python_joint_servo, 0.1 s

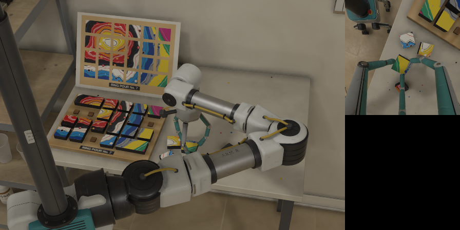R joints 108 90 -107 133 88 -89 76, 395 -421 80, 0 0 -100, 84 -54 0, 51, tips 0 -31 199, 28 15 199, -28 15 199. Torso joints 335. Base. Camera -718 -135 1356, 70 -15 -70, -26 -96 -6
arm.servo_j([1.887, 1.568, -1.869, 2.325, 1.544, -1.550, 1.332])
arm.gripper.move(0.051)
arm.move_thumb(0.000, -0.031, 0.199)
arm.move_index(0.028, 0.015, 0.199)
arm.move_middle(-0.028, 0.015, 0.199)
torso.move(0.335)
base.move(0.000, 0.000, 0.000)

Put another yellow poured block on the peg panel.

arm.servo_j([1.883, 1.430, -1.881, 2.234, 1.566, -1.513, 0.973])
arm.gripper.move(0.036)
arm.move_thumb(0.000, -0.027, 0.198)
arm.move_index(0.019, 0.012, 0.197)
arm.move_middle(-0.018, 0.011, 0.197)
torso.move(0.337)
